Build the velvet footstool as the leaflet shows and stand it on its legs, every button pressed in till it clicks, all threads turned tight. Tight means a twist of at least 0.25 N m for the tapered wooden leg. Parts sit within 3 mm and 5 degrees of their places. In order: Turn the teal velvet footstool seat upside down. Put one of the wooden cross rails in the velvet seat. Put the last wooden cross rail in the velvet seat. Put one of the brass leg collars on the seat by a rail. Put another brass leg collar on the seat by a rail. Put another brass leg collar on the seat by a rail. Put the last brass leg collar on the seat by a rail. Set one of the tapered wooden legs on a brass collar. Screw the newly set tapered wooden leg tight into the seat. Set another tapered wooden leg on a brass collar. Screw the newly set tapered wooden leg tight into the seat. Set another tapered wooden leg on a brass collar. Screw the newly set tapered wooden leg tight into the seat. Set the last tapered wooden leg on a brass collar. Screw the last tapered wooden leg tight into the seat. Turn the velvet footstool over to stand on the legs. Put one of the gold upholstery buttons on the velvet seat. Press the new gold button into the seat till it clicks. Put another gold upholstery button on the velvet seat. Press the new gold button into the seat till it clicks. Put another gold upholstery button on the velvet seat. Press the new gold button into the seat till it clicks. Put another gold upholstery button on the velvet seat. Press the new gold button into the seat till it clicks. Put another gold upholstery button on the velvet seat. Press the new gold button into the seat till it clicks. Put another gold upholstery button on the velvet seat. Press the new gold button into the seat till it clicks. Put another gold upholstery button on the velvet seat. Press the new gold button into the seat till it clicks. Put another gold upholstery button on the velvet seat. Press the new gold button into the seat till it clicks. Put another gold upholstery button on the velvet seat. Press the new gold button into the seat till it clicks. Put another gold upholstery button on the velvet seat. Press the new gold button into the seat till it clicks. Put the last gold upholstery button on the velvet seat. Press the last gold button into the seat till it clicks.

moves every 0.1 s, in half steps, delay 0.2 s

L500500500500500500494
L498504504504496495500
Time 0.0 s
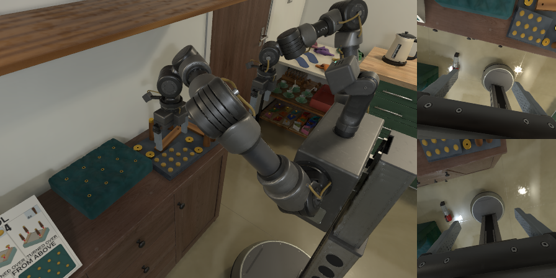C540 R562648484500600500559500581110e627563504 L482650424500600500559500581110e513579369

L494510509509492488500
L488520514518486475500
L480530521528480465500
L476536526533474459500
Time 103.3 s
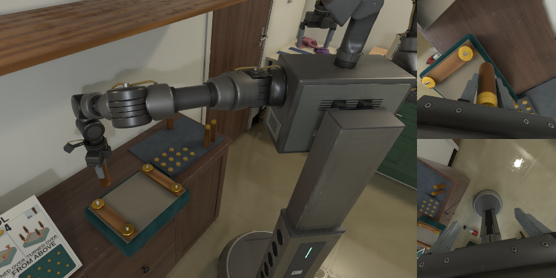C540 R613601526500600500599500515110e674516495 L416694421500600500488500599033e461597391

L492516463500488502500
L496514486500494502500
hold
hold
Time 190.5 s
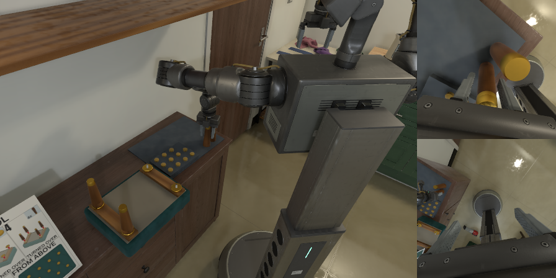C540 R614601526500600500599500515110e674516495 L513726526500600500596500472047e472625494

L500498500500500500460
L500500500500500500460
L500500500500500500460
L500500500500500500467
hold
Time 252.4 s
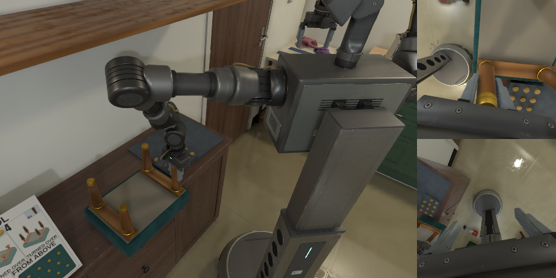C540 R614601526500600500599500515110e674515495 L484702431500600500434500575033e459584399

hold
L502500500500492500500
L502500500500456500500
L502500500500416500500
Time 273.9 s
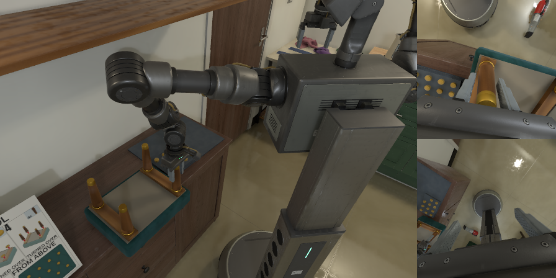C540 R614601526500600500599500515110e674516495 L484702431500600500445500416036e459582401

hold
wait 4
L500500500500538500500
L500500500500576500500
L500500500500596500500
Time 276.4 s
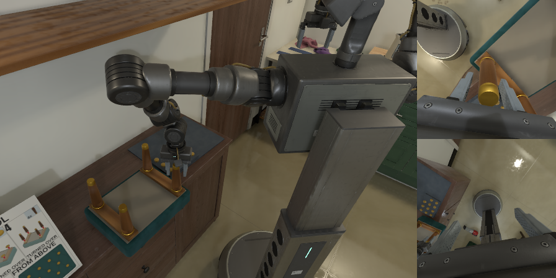C540 R614601526500600500599500515110e674516495 L484701435500600500400500504061e458584402

L553542555520528497500
L556544536522526499500
L550538523520520499500
L543530516518512497500
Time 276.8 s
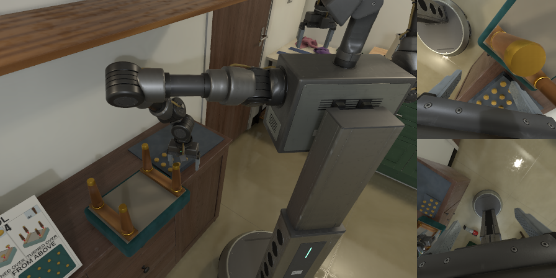C540 R613601527500600500599500515110e674516495 L492706449502600509402501518098e453595412

L538528512518510497500
L532524511516506498500
L529522508514504498500
L529522506514504498500
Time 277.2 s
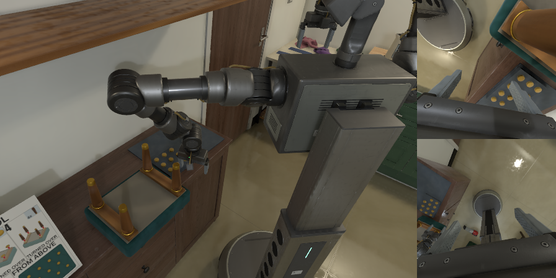C540 R614601526500600500599500515110e674516495 L501713453505598521404499529098e451603417

L529520506516504498500
L529520506516502498500e504562528
L531522505518500497500e509574519
L537526503520498497500e517590508
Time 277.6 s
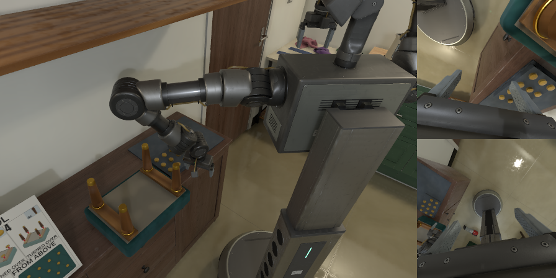C540 R614601526500600500599500515110e674516495 L507718455508595531405497532098e451612423

L543530502523496494500e526602498
L548534497529490494500e538618486
L556540494535486491500e558630469
L560542485541478488500e574630442
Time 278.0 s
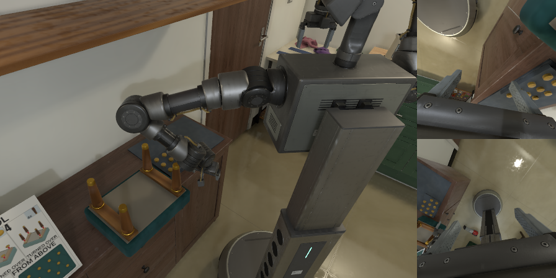C540 R614601526500600500599500515110e674516495 L514723455510590543405496531098e454629426

L562542481546472483500e587618420
L556538471548466481500e598598400
L545532465547464479500e605576391
L533526461543462475500e606552387
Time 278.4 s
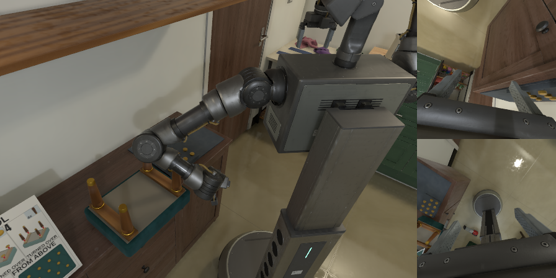C540 R613601526500600500599500515110e674516495 L526732453510574567401498516098e467654416

L522522458541462474500e612536384
L512518456539462474500e619520387
L503514455536464472500e624512398
L493510456532466473500e625506414
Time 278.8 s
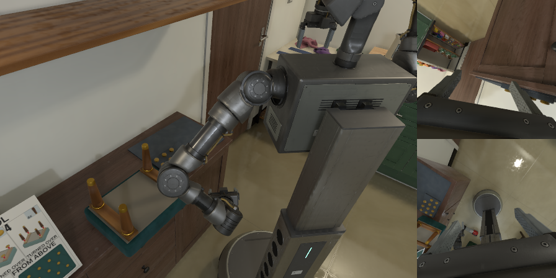C540 R614601526500600500599500515110e674515495 L533737445500549587401514492098e489666393

L488508457530466473500e627506430
L482506458529468475500e627506446
L478504459529470475500e628508465
L471502458526470474500e626508479
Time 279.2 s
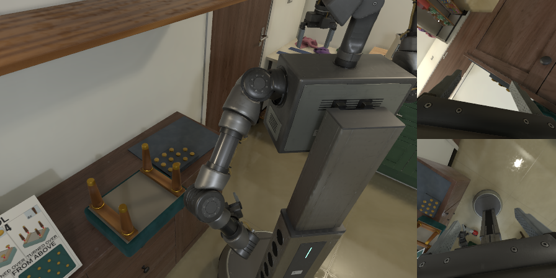C540 R614601526500600500599500515110e674515495 L533740436484528595410537475098e514668375

L467500458526470474500e624510493
L460498460528470471500e620512506
L455498454528470471500e614514517
L444496450530468469500e596510522
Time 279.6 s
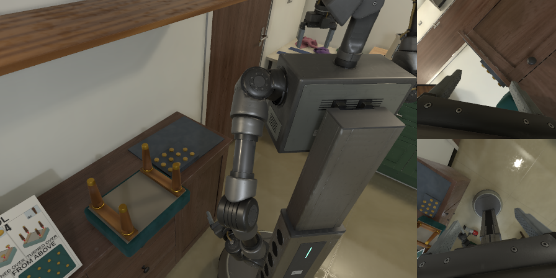C540 R614601526500600500599500515110e674515495 L528740427469514594425557467098e540669370

L435492447531466467500
L423488443535464464500
L414488438537464464500
L404486438537466462500
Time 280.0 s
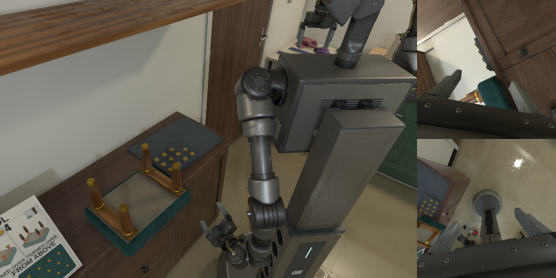C540 R614601526500600500599500515110e674516495 L517739417451504587448579467098e559672373

L398484441537466462500
L392482441535468464500
L395482445533470467500
L413484457526476474500
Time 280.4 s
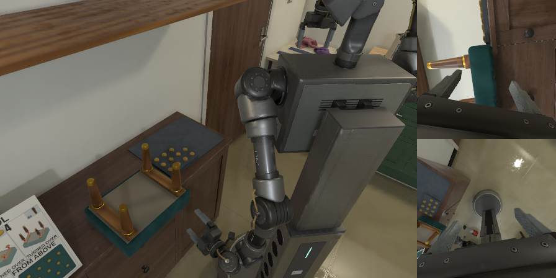C540 R614601526500600500599500515110e674516495 L499737405432498573478596481098e563672375

L439490471517484481500
L467496485509492491500
hold
L500500500500498500500
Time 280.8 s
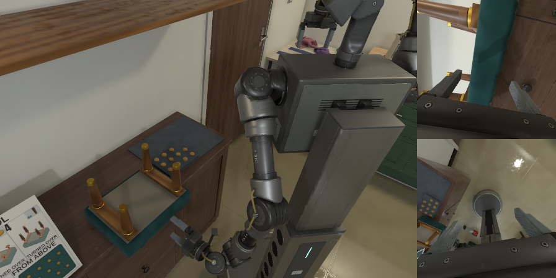C540 R613601526500600500599500515110e674516495 L482734396421500561498600499098e559670372

L500498502
hold
hold
L485500510
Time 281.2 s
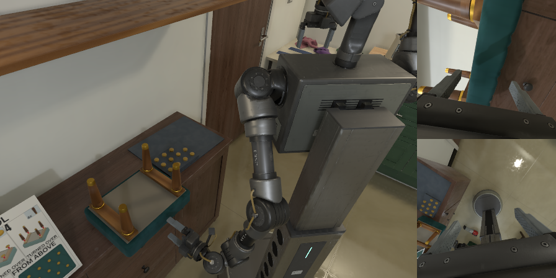C540 R614601526500600500599500515110e674516495 L480733395420500559500600500098e559670372

L469500523
L447500540
L431502551
L423500556
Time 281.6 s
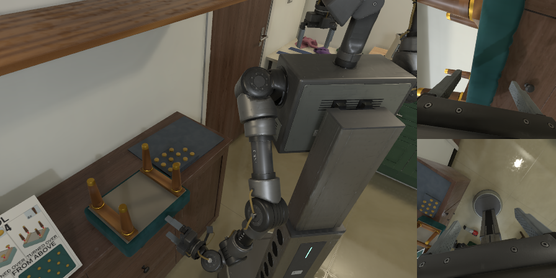C540 R614601526500600500599500515110e674516495 L477733397420500559500600500098e557670372

L431500551
L445500541
L460500530
L474498518
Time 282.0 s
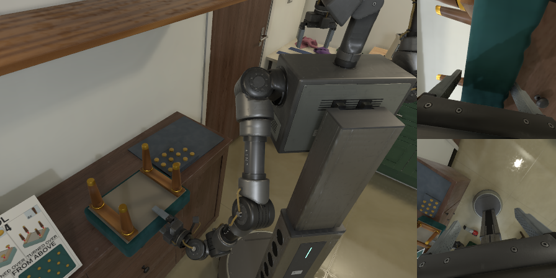C540 R613601526500600500599500515110e674516495 L463734408420500559500600500098e547672372

L487500510
L495500505
hold
hold
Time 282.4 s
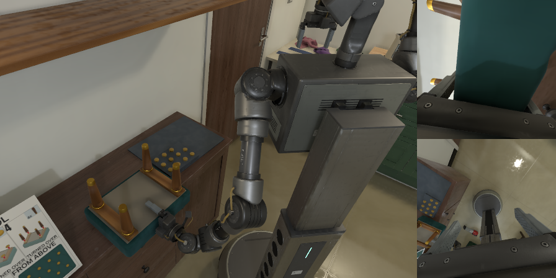C540 R614601526500600500599500515110e674516495 L457733412420500559500600500098e543673373

hold
L498500502500500500460
L498500502500500500460
L496500503500500500460
L496500503500500500460
L496500503500500500460
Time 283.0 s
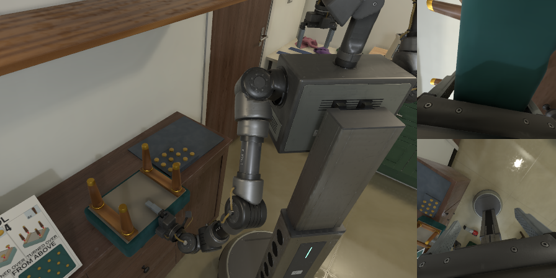C540 R614601526500600500599500515110e674516495 L457733412420500559500600500097e543673373

L496500503500500500490
L496500503500500500490
L496500503500500500490
L496494503
L498484502
L496466503
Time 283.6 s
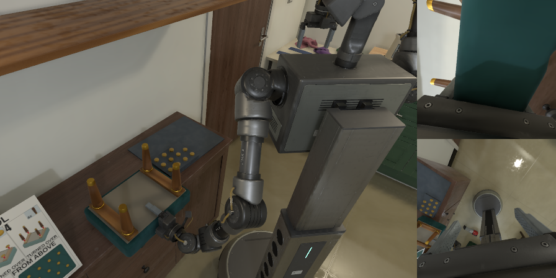C540 R614601526500600500599500515110e674516495 L457733412420500559500600500075e543673373

L496440503504500501500
L492414501511502506500
L486386504522504515500
L479364507529504520500
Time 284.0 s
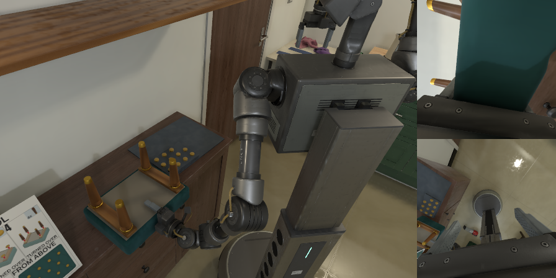C540 R613601526500600500599500515110e674516495 L456729412419507558507600497075e542667367

L477364510533502517500
L477366510533502517500
L477372510533504517500
L477374508531502516500
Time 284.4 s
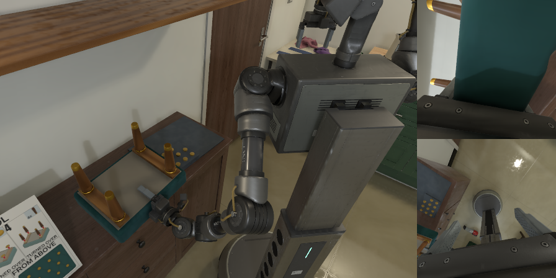C540 R613600526500600500599500515110e674516495 L452706414420494559503599514075e543657359

L479376505531502516500
L485390506527502516500
L488410504520502515500
L494442503525504504500
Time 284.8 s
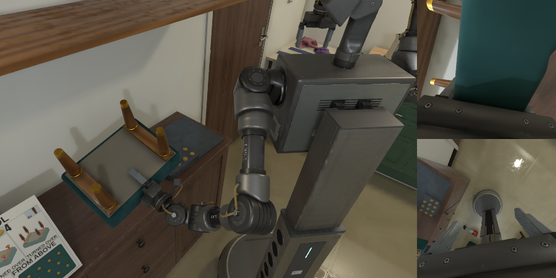C540 R613601526500600500599500515110e674516495 L446683415421480558500594533075e543651355

L498466502542512486500
L502484502562520468500
L504488501571524459500
L506486501578526456500
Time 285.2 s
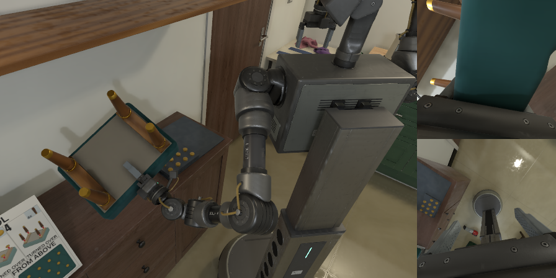C540 R613601526500600500599500515110e674516495 L445675415422474557512583554075e543650354

L506484501582528453500
L506486501584528451500
L504486501584528451500
L504486501584528453500
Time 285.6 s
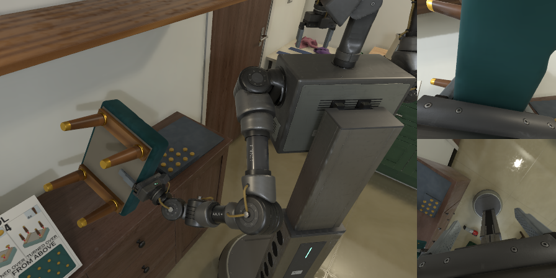C540 R613601526500600500599500515110e674516495 L445675415421475557551525582075e548653356

L504482501586530455500
L505484503584528455500
L505484503581528458500
L506484501573524461500
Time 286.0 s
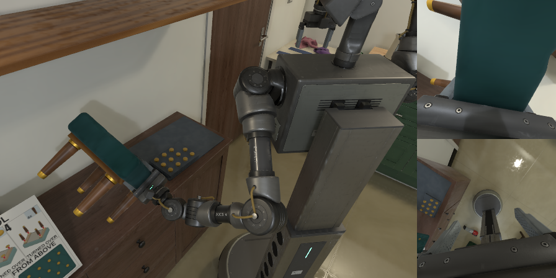C540 R613601526500600500599500515110e674516495 L445676415421475556560449562075e553656359

L504482501564522468500
L500486502547514479500
L497496505527506490500
L487506506510500499500e483512507
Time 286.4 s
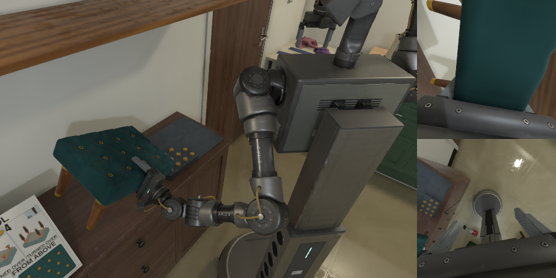C540 R613601526500600500599500515110e674516495 L445675415421476557539409516075e556659361

L477516508509502493500e472506500
L471520510514506486500e470506501
L471524510515506480500e470504501
L473524510513504480500e472504500
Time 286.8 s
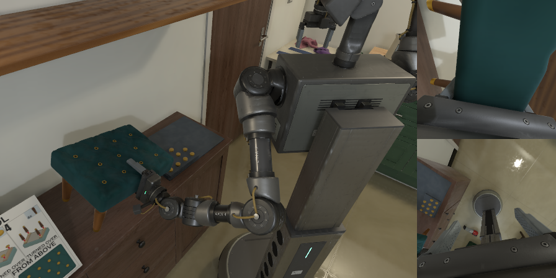C540 R613601526500600500599500515110e674515495 L441680416419483557526404509075e553659361

L475522510511502482500e474506502
L483520509512504486500e477510506
L491518505510502497500e486516512
L498518502507502505500e494522517
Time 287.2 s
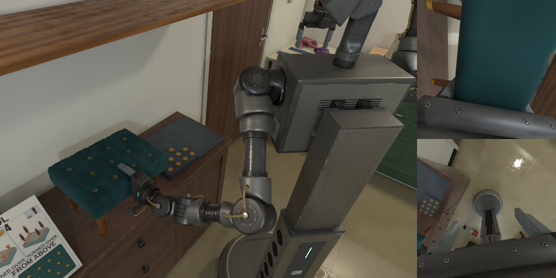C540 R613601526500600500599500515110e674516495 L434688418418499558504400503075e546657359

L502518502e501526520
L504514501e505524518
L504508501e504522516
L506506501e506514511
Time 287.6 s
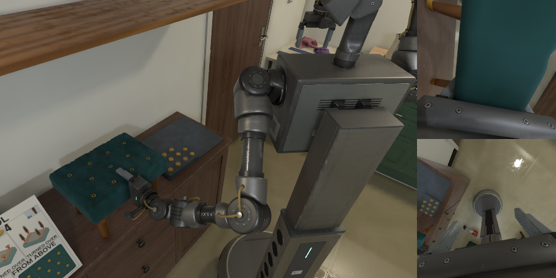C540 R613601526500600500599500515110e674515495 L433694419419500559500400501075e543659361

Le508514511
L504506501e509512509
Le509512509
Le507512509
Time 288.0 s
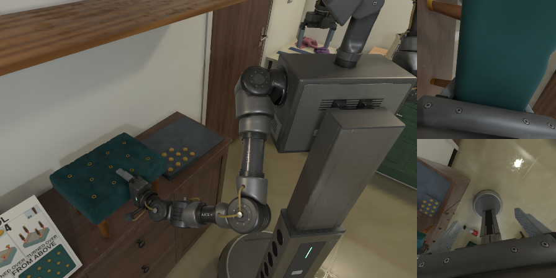C540 R614601526500600500599500515110e674515495 L433695419419500559500400500075e542660362

Le507512509
Le507512509
L500492500
hold
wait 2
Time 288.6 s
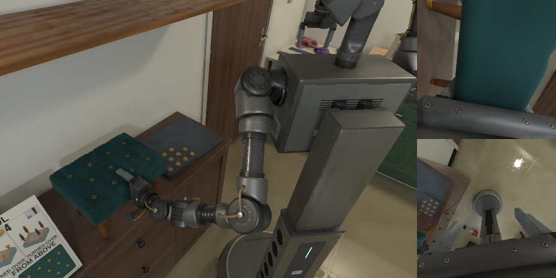C540 R614601526500600500599500515110e674516495 L433695418419500559500400500075e543661362

hold
L504490499
hold
hold
L502490502
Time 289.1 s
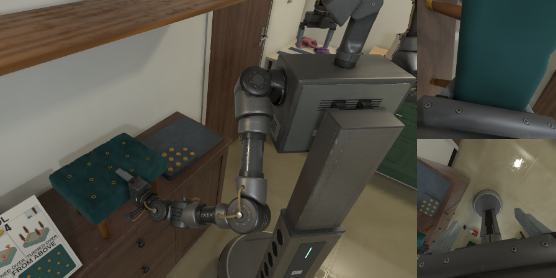C540 R613601526500600500599500515110e674516495 L433695418419500559500400500075e543661362

hold
L502496502500500500523
hold
hold
